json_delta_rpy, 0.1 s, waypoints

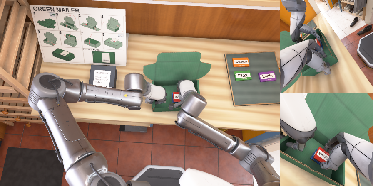R 546 -12 53, -1 -1 -100, 99 11 -1, 44, tips 13 15 134, 25 75 136, 7 75 135, -11 71 132. L 505 107 38, -1 9 -100, -10 99 9, 0, tips 17 -35 122, 20 -55 123, 7 -48 68, -11 -47 61. Base. Camera 128 144 1246, 33 3 -94, 7 -100 -1

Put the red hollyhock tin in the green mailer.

{"right": {"position": {"x": -0.1, "y": 1.7, "z": -15.8}, "rotation": {"roll": 0.3, "pitch": -0.2, "yaw": 0.0}, "grip": 0.28, "thumb": {"thumb_x": 0.0, "thumb_y": 26.1, "thumb_z": -5.0}, "index": {"index_x": -2.4, "index_y": -16.4, "index_z": -4.1}, "middle": {"middle_x": -0.3, "middle_y": -6.7, "middle_z": -2.1}, "ring": {"ring_x": 0.0, "ring_y": -2.8, "ring_z": -0.9}}, "left": {"position": {"x": -0.1, "y": -0.2, "z": -0.2}, "thumb": {"thumb_x": -1.0, "thumb_y": -22.0, "thumb_z": -10.0}, "index": {"index_x": 4.1, "index_y": 20.2, "index_z": -14.3}, "middle": {"middle_x": 0.0, "middle_y": 0.0, "middle_z": -0.1}, "ring": {"ring_x": 0.0, "ring_y": 0.7, "ring_z": 0.4}}}
